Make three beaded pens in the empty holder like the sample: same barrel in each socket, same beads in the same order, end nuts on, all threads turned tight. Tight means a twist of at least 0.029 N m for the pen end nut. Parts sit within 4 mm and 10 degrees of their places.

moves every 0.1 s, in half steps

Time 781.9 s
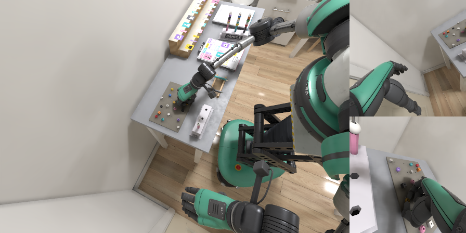C566 R502684343500600500406500465002t517534606i518558608m506544568r490540561l479539555e590634405 L516631237501600500598499479096t515512623i521394624m504394625r487393622l472396602e592639200

R500486500
R500480500t500502499i500496499r500501499l500501499
R500478500
R501478498
R502476497m500501499r499501499
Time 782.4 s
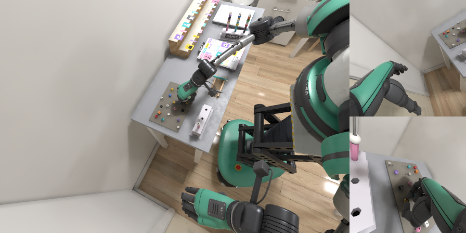C566 R502680343500600500406500465002t517534606i518557608m507544567r490541560l479540554e589633406 L516631237501600500598499479096t515512623i521394624m504394625r487393622l472396602e592639200

R505468487
R510456476500502500500
R514442462500504500500
R518430450500506500500
R521422445501506498500
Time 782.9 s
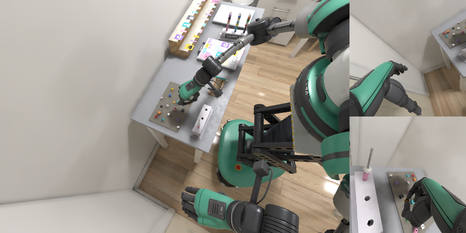C566 R505666334500600500405500468002t517534606i518557608m507545566r490541559l478541554e586632404 L516631237501600500598499479096t515512623i521394624m504394625r487393622l472396602e592639200

R521418445501508498500
R521418445500508500500e455486471
R521422445500506500500
R520426442500506500500
R523432437501506498500
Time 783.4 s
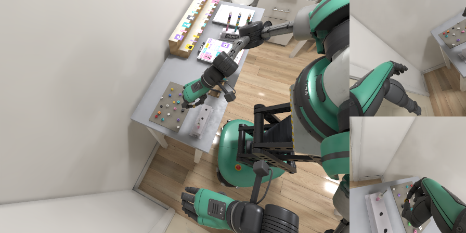C566 R510646320500600500403500475002t517534606i518557608m507545566r490541559l478541554e575629396 L516631237501600500598499479096t515512623i521394624m504394625r487393622l472396602e591639200

R526452432501506498500
R525476434
R519498448500502500500
R512510468
R506520485
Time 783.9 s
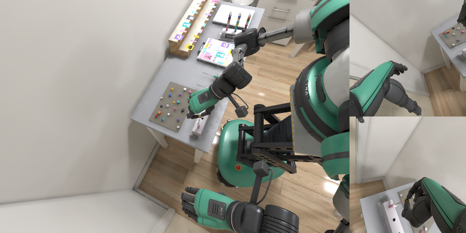C566 R514643307500600500403500477002t517534606i518557608m507545566r490541559l478541554e568629385 L516631237501600500598499479096t515512623i521394624m504394625r487393622l472396602e591639200

R500522496
hold
hold
R500500500i501496498
hold
hold
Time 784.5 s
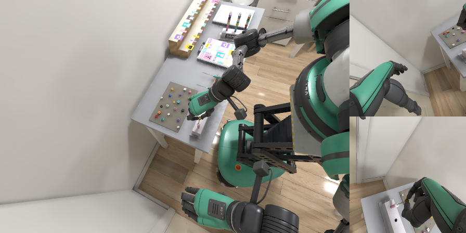C566 R514645306500600500403500477002t518534606i519557608m507545566r490541559l478541554e569630385 L516631237501600500598499479096t515512623i521394624m504394625r487393622l472396602e591639200

R500502500
R498504499
R498508499
R500508500
R500508500
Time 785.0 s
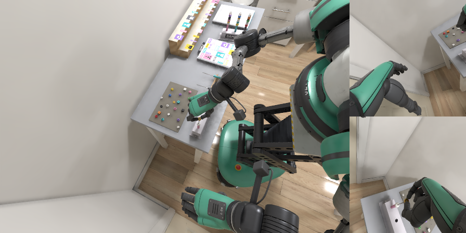C566 R514647306500600500403500477002t518534606i519557608m507545566r490541559l478541554e569630385 L516631237501600500598499479096t515512623i521394624m504394625r487393622l472396602e591639200

R500506500
R500504500
hold
hold
hold
R502512501
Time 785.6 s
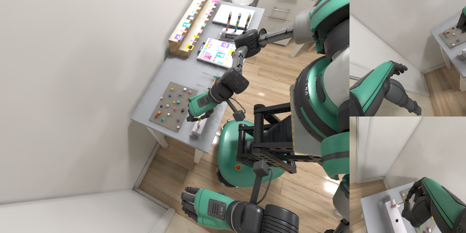C566 R514648306500600500403500477002t518534606i519557608m507545566r490541559l478541554e569631385 L516631237501600500598499479096t515512623i521394624m504394625r487393622l472396602e591639200

R500526500
R500538500
R501540498
R502538501
R500532500t500501500i500497498
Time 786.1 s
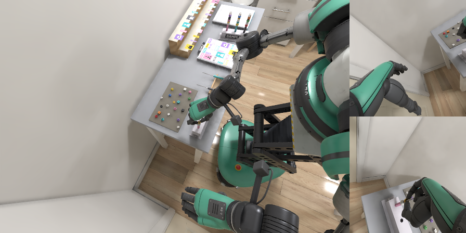C566 R514657306500600500403500477002t518534606i519557608m507545566r490541559l478541554e572634386 L516631237501600500598499479096t515512623i521394624m504394625r487393622l472396602e591639200

R500522500i500499499e504502505
Rt500499500i500501500
Ri500502500
Rt500498499i500503500
R500500500t500495500i499507500m500499503r500500502l500500502
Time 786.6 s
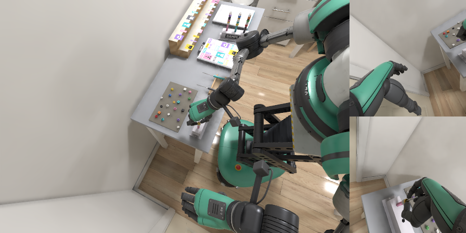C566 R514659306500600500403500477005t518532606i518559608m507545566r490541559l478541554e573634386 L516631237501600500598499479096t515512623i521394624m504394625r487393622l472396602e591639200

Rt500496500m500499505r500501503l500499504
Rm500500506r500500504
R500492500m500500505l501499503
R502474501r500500502
R502448501m500500502r500500502l501500501
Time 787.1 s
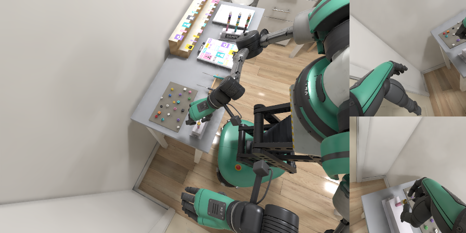C566 R514656306500600500403500477010t518529606i518565608m507544573r490541564l479539558e573634386 L516631237501600500598499479096t515512623i521394624m504394625r487393622l472396602e591639200

R502424501l500500501
R498428520500498500500r500499501
R491468555498490499500r500499501
R488504572497488498500
R493512547
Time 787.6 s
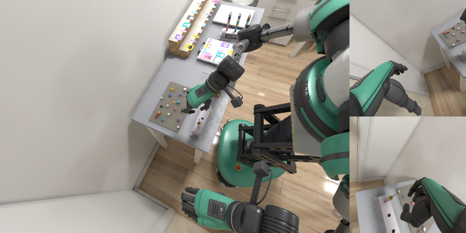C566 R513647316501600498404500472011t518529606i518565608m507544574r490540566l478539559e573630392 L516631237501600500598499479096t515512623i521394624m504394625r487393622l472396602e591639200

hold
R501500498
hold
Rt500500501i500501501
Rt500495507i498508509
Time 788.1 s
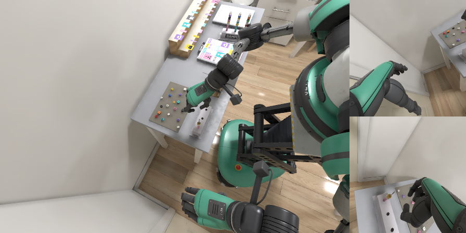C566 R513647317501600498404500471011t518529607i518565609m507544574r490540566l478539559e574630394 L516631237501600500598499479096t515512623i521394624m504394625r487393622l472396602e591639200

Rt501482517i497523517
Rt499467517i498531515
Rt500468510i500531506
Rt498476501
Rt498488498
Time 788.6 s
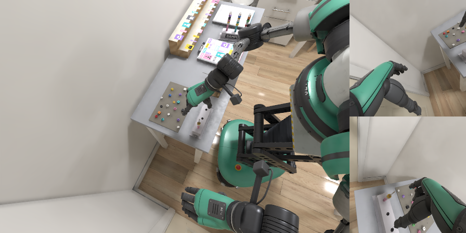C566 R513647317501600498404500471070t516490624i515605624m507544574r490540566l478539559e574630394 L516631237501600500598499479096t515512623i521394624m504394625r487393622l472396602e591639200

Ri500502499
hold
R501500503500498500500t499509501i499496501
R498504511t500511502i500492501
R496508519500496500500t500512501i500489500
R497510524500496500500t500512500
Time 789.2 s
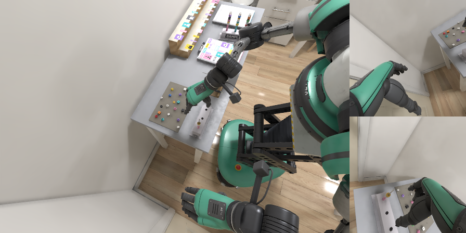C566 R512648319501600498405500470056t515498625i515593627m507544574r490540566l478539559e575630396 L516631237501600500598499479096t515512623i521394624m504394625r487393622l472396602e591639200

R497510528498496499500t500510499
R495514536498494499500t500511500i500495499e525492533
R492518544498492499500t500512500i500489500e529492538
R492520549497492501500t500512500i500487500e531494537
R492522549497492501500t500510500i500488500
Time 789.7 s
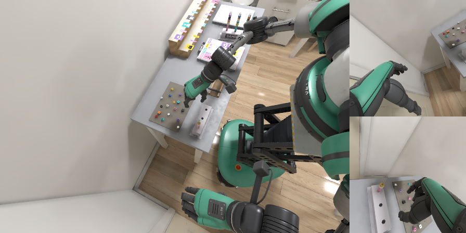C566 R511652328502600497406500465032t515516625i515580625m507544574r490540566l478539559e582629403 L516631237501600500598499479096t515512623i521394624m504394625r487393622l472396602e592639200

R491520550498490499500t500509500i500488500
R493520551498490499500t500508500i500489500
R493520551498492499500t500507500i500495500
R493522551498492499500t500503500i500496500
R491522550498490499500t500500499
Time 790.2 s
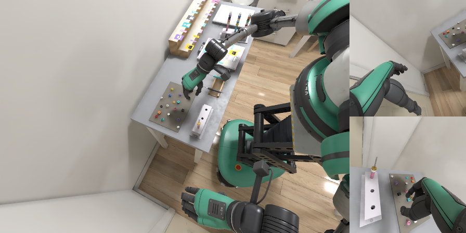C566 R509658341503600496410501457014t515527625i515568626m507544574r490540566l478539559e590627411 L516631237501600500598499479096t515512623i521394624m504394625r487393622l472396602e592639200

R490520552497490501500t500504499i500493499m500500498r500500499l501500499
R493522551497490501500t500501500i500498500m499500500r500500501l501500500
R493522551498492499500t500506499i500495498m500500499r500500499l500500499
R491520550498492499500t500498500i500502500m500500501r500500501l500500501
R491520546498492499500t500499500m500500501
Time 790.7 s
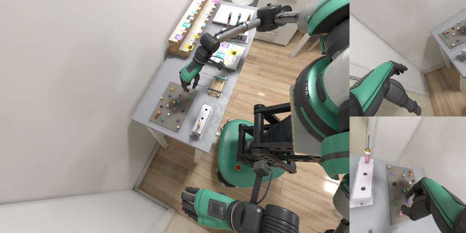C566 R507663354504600494414500450008t515530624i516562624m506544573r490540565l479539559e596625416 L516631237501600500598499479096t515512623i521394624m504394625r487393622l472396602e592639200

R494524538498494499500
R496524530498496499500
R498524522498496499500
R497524517
R498524511500498500500
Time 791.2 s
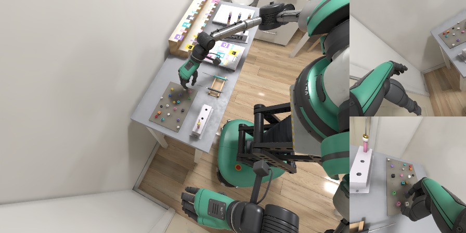C566 R506669362505600492416500446012t515528624i516565625m506544574r490540566l479539560e598625417 L516631237501600500598499479096t515512623i521394624m504394625r487393622l472396602e592639200

R501522503
R500522500
R498518499
hold
hold
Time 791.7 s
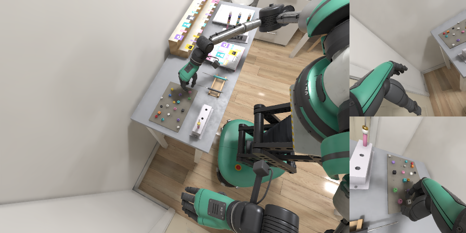C566 R506674362505600492416500446012t515528624i516565625m506544574r490540566l479539560e599626416 L516631237501600500598499479096t515512623i521394624m504394625r487393622l472396602e592639200

hold
R503506495
R504514489
R504520486
R503520490
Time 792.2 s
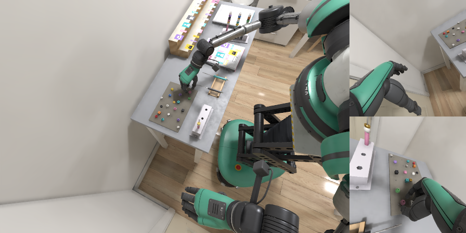C566 R507677360505600493416500445012t515528624i516565625m506544574r490540566l479539560e599628416 L516631237501600500598499479096t515512623i521394624m504394625r487393622l472396602e592639200

R502520497
R500516500t500502500i500499500
R500512500t500504500i500497500
R500506500
R500504500t500504500i500497500
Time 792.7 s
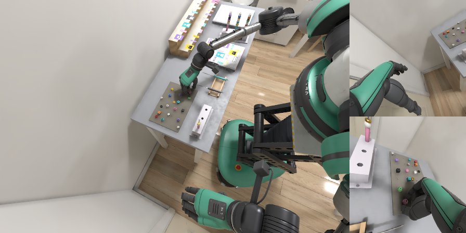C566 R507680360505600493416500446009t515529624i516562625m506544574r490540566l479539560e599629415 L516631237501600500598499479096t515512623i521394624m504394625r487393622l472396602e592639200

Rt500504500i500496500
Rt500504500
Rt500505500i500496500
Ri500496500
Rt500506500i500499500
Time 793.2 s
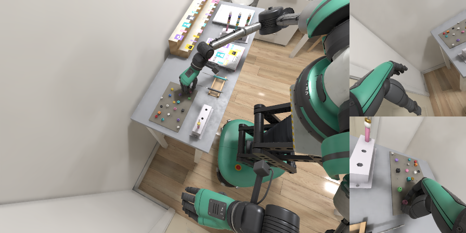C566 R507680360505600493416500446005t515531625i516559626m506544574r490540566l479539560e599629415 L516631237501600500598499479096t515512623i521394624m504394625r487393622l472396602e592639200

Rt500505499i501497499r500500499l500500499
Rt500507498i501495498m500500497r500500497l500500497
R500504500l501500497
R501490498t500509498i500494499m500500497r500500497
R500474496t500509498m500500497r500500497l501501498
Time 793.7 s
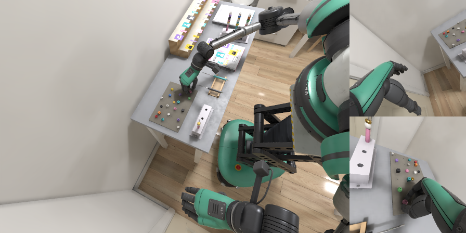C566 R507678360505600493416500446004t515533625i516559626m506544571r490540563l479539557e599629415 L516631237501600500598499479096t515512623i521394624m504394625r487393622l472396602e592639200

R501456487499502502500m500500497l500500498
R505446473500506500500i501493498m500500497r500500497l500500498
R510438452500510500500
R511432434500514500500t501506498m500500498r500501498l500501499e473494491
R511430427500516500500
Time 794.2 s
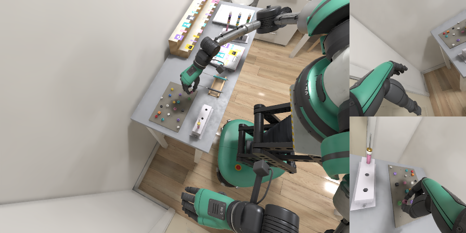C566 R508664349504600492412500453004t515533625i516559626m506544567r490541560l478540554e596627415 L516631237501600500598499479096t515512623i521394624m504394625r487393622l472396602e592639200

R512428426501516498500
R513428427499516497500
R513428427500516500500
R513430427500516500500
R512430426500516500500
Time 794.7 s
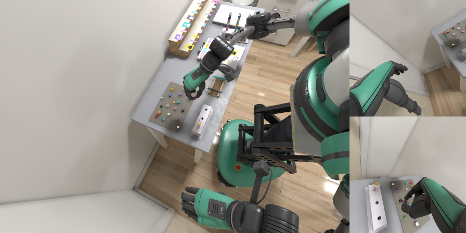C566 R511646330503600492406500466004t515533625i516558626m506544567r490541559l478540554e583627407 L516631237501600500598499479096t515512623i521394624m504394625r487393622l472396602e592639200

R512440421500516500500
R513454415500514500500
R514472413500510500500
R513486419500508500500
R511502439500506500500
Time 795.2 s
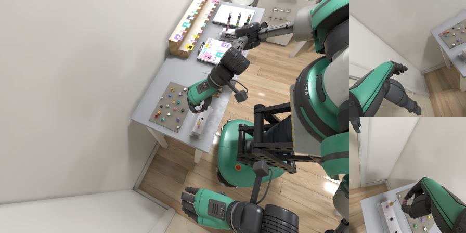C566 R514637309502600492403500476004t515533625i516558626m506544567r490541559l478540554e569626391 L516631237501600500598499479096t515512623i521394624m504394625r487393622l472396602e592639200

R507512460
R503520483500502500500
R500520496
R500514500
hold
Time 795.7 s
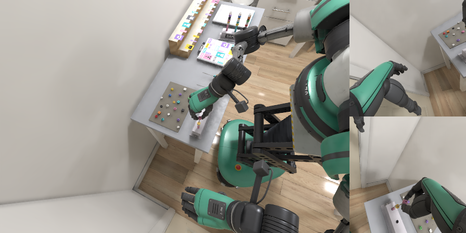C566 R514641306502600492403500478004t515533625i516558626m506544567r490541559l478540554e568628387 L516631237501600500598499479096t515512623i521394624m504394625r487393622l472396602e592639200

hold
hold
R499504502
R499508502
R499510502
R500508500
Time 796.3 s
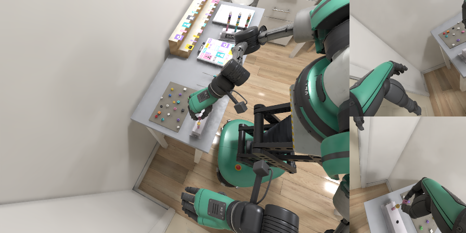C566 R514643306502600492403500477004t515533625i516558626m506544567r490541559l478540554e569629387 L516631237501600500598499479096t515512623i521394624m504394625r487393622l472396602e592639200

R500508500
R502506501
R502504501
hold
hold
hold
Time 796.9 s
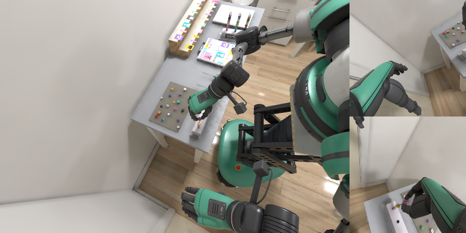C566 R514644306502600492403500477004t515533625i516558626m506544567r490541559l478540554e569629388 L516631237501600500598499479096t515512623i521394624m504394625r487393622l472396602e592639200

R500510500
R500522500
R500532500i501492497m500500499r500501500l500500499
R500536500
R500534500
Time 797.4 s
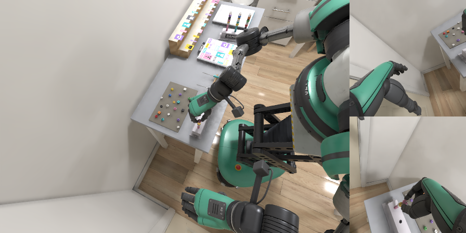C566 R514650306502600492403500477004t515532625i516557625m506544566r490542559l478540553e572631388 L516631237501600500598499479096t515512623i521394624m504394625r487393622l472396602e592639200

R500528500t501506499i501495499
R500518500t500502500i500498500e503500507
R500508500t500499500i500501500
Ri500501500
Rt500498500i500502500
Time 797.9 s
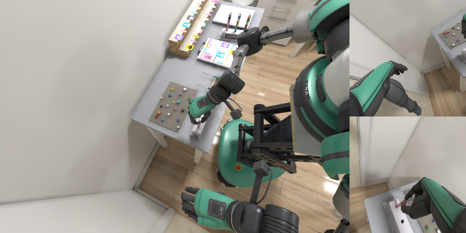C566 R514654306502600492403500477006t515530625i516559626m506544566r490542559l478540553e573632389 L516631237501600500598499479096t515512623i521394624m504394625r487393622l472396602e592639200

Rt500498500i499503500
Rt500495500i499507500m500500502r500499501l500500501
Rt500497500m500499505r500498503l500499504
R500496500t500499500r500499505
R502482501m500500505l501499504
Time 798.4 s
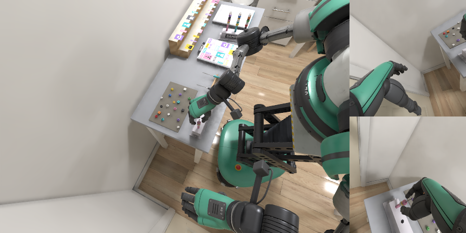C566 R514653306502600492403500477013t515527625i515566626m506543571r490540563l478539557e573632389 L516631237501600500598499479096t515512623i521394624m504394625r487393622l472396602e591639200

R502462501m500500502r500500503
R500438500m500500502r500500502l501500502
R496430507500504500500t500501499i500498499m500500502
R483468529500516500500r500500501l500500501
R472518551498530499500
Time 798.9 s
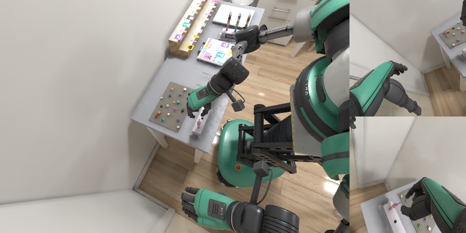C566 R512643310501600491401500484011t515528624i515565625m507543574r490540566l479539559e569628388 L516631237501600500598499479096t515512623i521394624m504394625r487393622l472396602e592639200

R464552565499536497500
R463560566500538500500
R463564566500538500500
R465564563500538500500
R464560565500536500500e520510514
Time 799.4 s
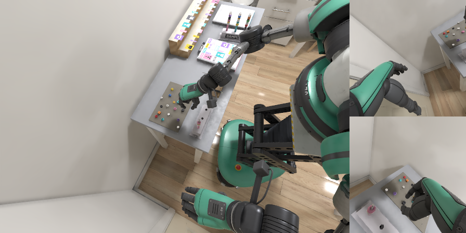C566 R503658326499600491402501518011t515528624i515565625m507543574r490540566l479539559e576633393 L516631237501600500598499479096t515512623i521394624m504394625r487393622l472396602e591639200

R467560559502534501500e517508510
R475558546502526501500e516510505
R485554526500516500500e514512499
R493546512
R498538503
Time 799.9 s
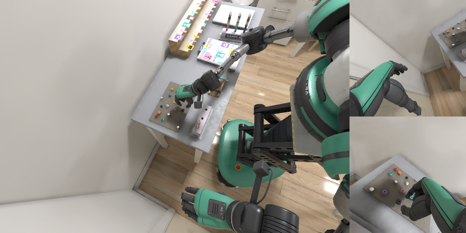C566 R499672335498600491406500533011t515528624i515565625m507543574r490540566l479539559e580635394 L516631237501600500598499479096t515512623i521394624m504394625r487393622l472396602e592639200

R500522500
hold
hold
R501500498
R497506493
R493512489
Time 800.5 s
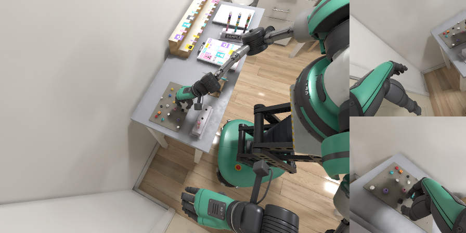C566 R498674334497600492406500533011t515528624i515565625m507543574r490540566l479539559e580636393 L516631237501600500598499479096t515512623i521394624m504394625r487393622l472396602e592639200

R492518490
R495520492
R499520497
R500516500t500501500i500499500
R500510500t500503500i501496500
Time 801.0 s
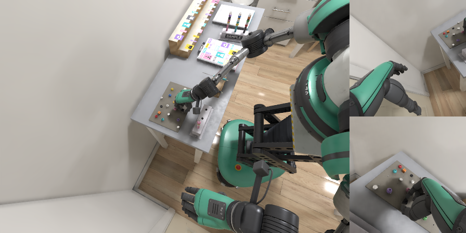C566 R497679333497600492406500533011t515528624i515565625m507543574r490540566l479539559e580638391 L516631237501600500598499479096t515512623i521394624m504394625r487393622l472396602e592639200

R500506500
Rt500503500i500496500
Rt500503500i500496500
Rt500503500
Rt499503500i500496500
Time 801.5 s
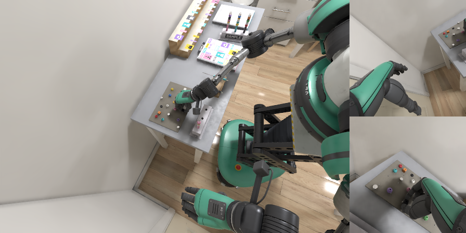C566 R497680333497600492406500533004t515533624i516559625m507543574r490540566l479539559e580638391 L516631237501600500598499479096t515512623i521394624m504394625r487393622l472396602e592639200

R500502500t499504500i500495500
Rt500502499i500496499m500500499
Rt501504499i501495498m500500497r500500497l500500498
Rl501500497
R500500500t501508498i501493498m500500497
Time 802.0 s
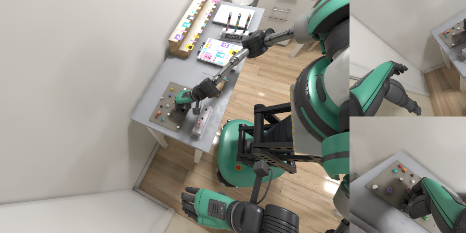C566 R497680333497600492406500533003t515533624i516558625m507544572r490540564l479539558e580638391 L516631237501600500598499479096t515512623i521394624m504394625r487393622l472396602e592639200

R502484501t501507499m500500497r500500497l501501498
R501466498m500500497l500501498
R506448490500498500500
R515438479500492500500t501507498m500500497r500501498l500501498e484484504
R522426467500486500500
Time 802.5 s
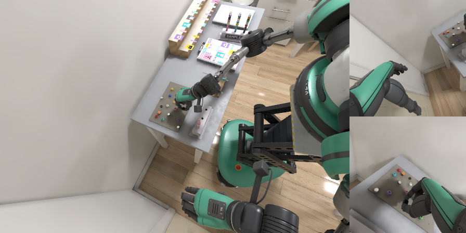C566 R499671331497600491405500531002t515534625i516557626m507544568r490541561l479540555e578636392 L516631237501600500598499479096t515512623i521394624m504394625r487393622l472396602e592639200

R526416460502482501500
R530408453500482500500
R533408452500482500500
R533408452500480500500
R533412452501480498500e462470478
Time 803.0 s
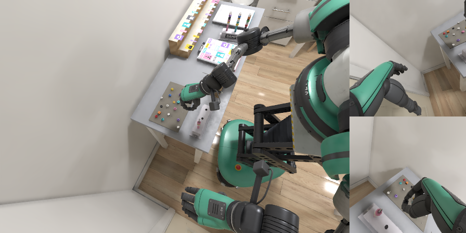C566 R506648319498600491401499516002t515534624i516558626m507544567r490541560l479541554e572631389 L516631237501600500598499479096t515512623i521394624m504394625r487393622l472396602e592639200

R537428445501482498500
R540452440500486500500
R536480447500490500500
R524502463500492500500
R511516481
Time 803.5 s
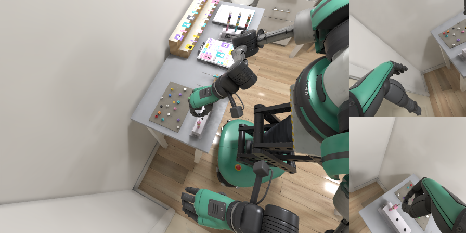C566 R514638306499600492400499504002t515534624i516558626m507544567r490541560l479541554e566628381 L516631237501600500598499479096t515512623i521394624m504394625r487393622l472396602e592639200

R503522495498498499500
R500516500
hold
hold
hold
R500502500
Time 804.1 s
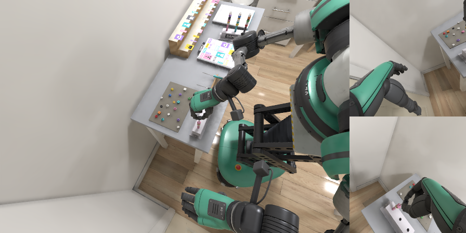C566 R515641306500600491400500503002t515534624i516558626m507544567r490541560l479541554e567629382 L516631237501600500598499479096t515512623i521394624m504394625r487393622l472396602e592639200

R499506502
R499508502
R500508500
R500508500
R500508500
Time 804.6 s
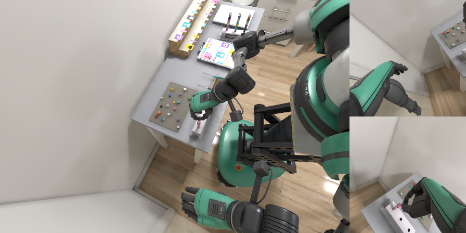C566 R515643306500600491400500503002t515534624i516558626m507544567r490541560l479541554e568630382 L516631237501600500598499479096t515512623i521394624m504394625r487393622l472396602e592639200

hold
R500502500
hold
hold
R502512501
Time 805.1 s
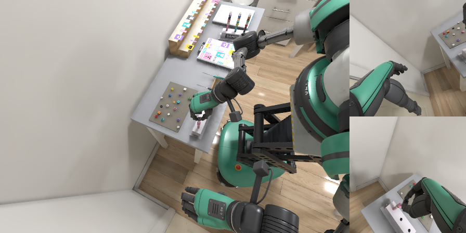C566 R514644306500600491400500503002t515534624i516558626m507544567r490541560l479541554e568630382 L516631237501600500598499479096t515512623i521394624m504394625r487393622l472396602e592639200

R502524501
R501530498
R501528498t502505499i501495499
R500518500t500502500i500498500
R500510500t500499500i500501500
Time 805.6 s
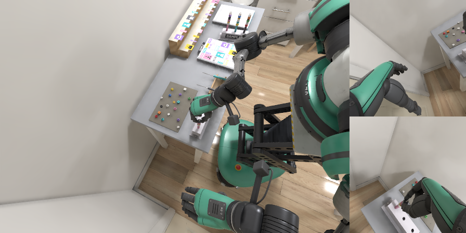C566 R515650306500600491400500503003t516534625i516558626m507544567r490541560l479541554e570633383 L516631237501600500598499479096t515512623i521394624m504394625r487393622l472396602e592639200

R500502500
Rt500498499i500502499
Rt500498500i500503500
Rt500495500i499506500m500500501r500500501l500500501
Rt500496500m500499503r500499503
